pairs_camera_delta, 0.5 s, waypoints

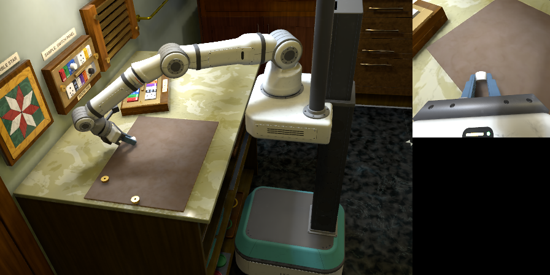R -292 10 1549, 60 33 72, 57 45 -68, 24. Base. Camera 940, -9 -79 -60

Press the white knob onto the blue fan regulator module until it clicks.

position x=-1 y=-8 z=-6 rotation rx=-2.1 ry=-3.6 rz=+0.8 grip=-24 | base forward=+0 left=+0 turn_left=+0.0
